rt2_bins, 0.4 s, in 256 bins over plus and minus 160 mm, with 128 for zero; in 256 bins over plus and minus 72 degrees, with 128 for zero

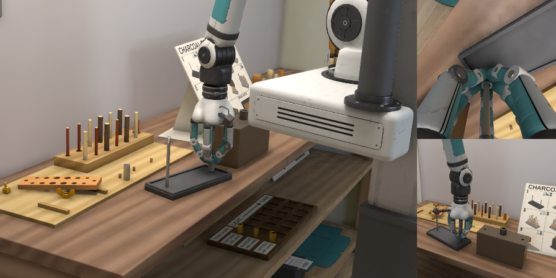R 458 -64 51, -2 0 -100, 100 8 -2, 9, tips 0 -13 146, 12 -4 146, 8 10 146, -7 10 147, -12 -4 146. Base. Camera -531 1188 580, 60 -75 -29, -77 -64 6

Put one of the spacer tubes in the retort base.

0 128 128 125 128 128 128 255 128 128 128 128 128 128 128 128 128 128 128 128 128 128 128 128 128 128
